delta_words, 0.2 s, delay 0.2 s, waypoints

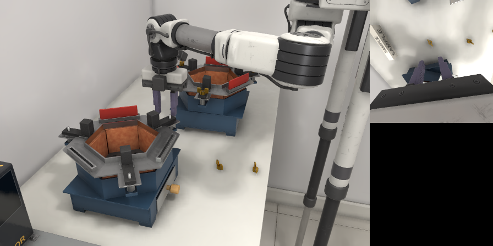R -54 439 836, 0 100 -1, 95 -1 -32, 34. Base. Camera 1369, 0 50 87, 100 0 0

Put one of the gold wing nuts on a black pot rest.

R right 5 down 98 away 17 ccw 5 B500500500
